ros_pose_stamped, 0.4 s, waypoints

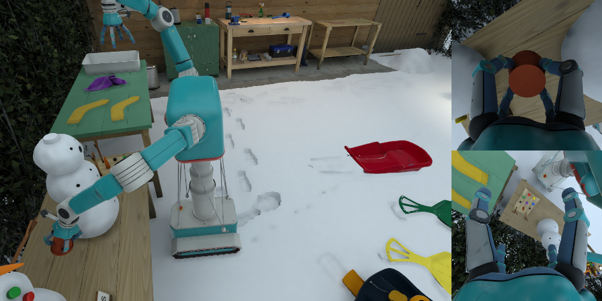R 365 -206 711, 0 0 -100, 0 100 0, 126, tips 0 -73 123, 72 0 123, 0 72 123, -72 0 123. L 539 522 183, 49 0 -87, 39 -89 22, 55, tips 0 35 123, 35 0 123, 0 -34 123, -35 0 123. Base. Camera -10 1092 1028, -10 -78 -62, -99 11 1
right_pose: {position: {x: 0.3652, y: -0.2058, z: 0.7105}, orientation: {x: 0.000, y: -1.000, z: 0.000, w: 0.001}}
right_gripper: {position: 0.1261}
right_thumb: {thumb_x: 0.0000, thumb_y: -0.0726, thumb_z: 0.1232}
right_index: {index_x: 0.0724, index_y: 0.0000, index_z: 0.1233}
right_middle: {middle_x: 0.0000, middle_y: 0.0724, middle_z: 0.1233}
right_ring: {ring_x: -0.0724, ring_y: 0.0000, ring_z: 0.1233}
left_pose: {position: {x: 0.5386, y: 0.5223, z: 0.1834}, orientation: {x: 0.941, y: 0.224, z: 0.245, w: 0.058}}
left_gripper: {position: 0.0554}
left_thumb: {thumb_x: 0.0000, thumb_y: 0.0347, thumb_z: 0.1230}
left_index: {index_x: 0.0345, index_y: 0.0000, index_z: 0.1225}
left_middle: {middle_x: 0.0000, middle_y: -0.0341, middle_z: 0.1228}
left_ring: {ring_x: -0.0346, ring_y: 0.0000, ring_z: 0.1228}
base: {forward: 0.0000, left: 0.0000, turn_left: 0.000}

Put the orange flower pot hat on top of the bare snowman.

right_pose: {position: {x: 0.3653, y: -0.2059, z: 0.7105}, orientation: {x: 0.000, y: -1.000, z: 0.000, w: 0.000}}
left_pose: {position: {x: 0.4979, y: 0.5171, z: 0.2770}, orientation: {x: 0.958, y: 0.145, z: 0.245, w: 0.043}}
left_gripper: {position: 0.0409}
left_thumb: {thumb_x: 0.0000, thumb_y: 0.0222, thumb_z: 0.1198}
left_index: {index_x: 0.0195, index_y: 0.0020, index_z: 0.1185}
left_middle: {middle_x: 0.0000, middle_y: -0.0211, middle_z: 0.1196}
left_ring: {ring_x: -0.0205, ring_y: 0.0020, ring_z: 0.1188}
